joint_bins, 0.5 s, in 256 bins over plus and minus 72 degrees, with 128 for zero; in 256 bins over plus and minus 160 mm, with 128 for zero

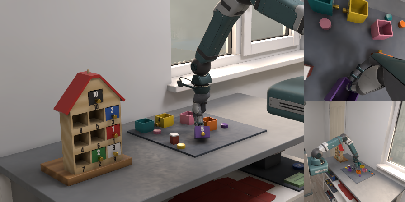R joints -2 59 89 35 38, 558 50 44, -53 35 -77, 61 -47 -63, 2, tips 15 38 125, 22 55 126, 4 55 126. Torso joints 789. Base. Camera -755 1270 638, 77 -58 -26, -61 -79 -3

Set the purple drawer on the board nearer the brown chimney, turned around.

128 128 128 128 128 71 128 117 128 128 138 128 128 137 128 128 128 128 128
